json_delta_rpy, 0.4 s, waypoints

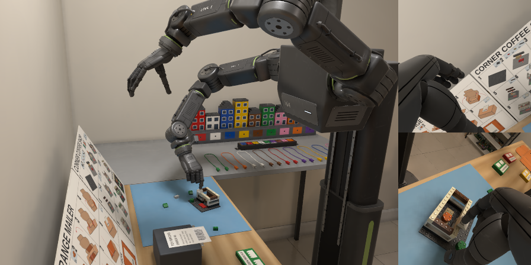R 379 -224 867, -11 -6 -99, -27 96 -3, 27, tips 13 11 105, 13 66 105, 5 36 62, -8 34 55, -18 33 50. L 568 -22 1250, 0 0 -100, -100 0 0, 81, tips 13 10 103, 18 -89 104, 3 -90 105, -11 -90 102, -24 -88 86. Base. Camera 697 898 1412, -27 -92 -29, -96 27 1

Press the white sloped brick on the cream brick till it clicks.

{"right": {"position": {"x": -0.1, "y": -0.6, "z": -9.2}, "rotation": {"roll": 0.1, "pitch": 0.0, "yaw": 0.0}, "grip": 0.35, "thumb": {"thumb_x": 0.1, "thumb_y": -0.3, "thumb_z": 0.0}, "index": {"index_x": 0.0, "index_y": 0.6, "index_z": 0.1}, "middle": {"middle_x": -0.1, "middle_y": 0.1, "middle_z": -0.2}, "ring": {"ring_x": 0.0, "ring_y": 0.0, "ring_z": 0.2}, "little": {"little_x": -0.5, "little_y": 0.1, "little_z": -0.7}}, "left": {"position": {"x": -0.2, "y": 0.6, "z": 0.1}, "rotation": {"roll": 0.0, "pitch": 0.1, "yaw": 0.0}}, "base": {"forward": 0.2, "left": 0.0, "turn_left": 0.0}}
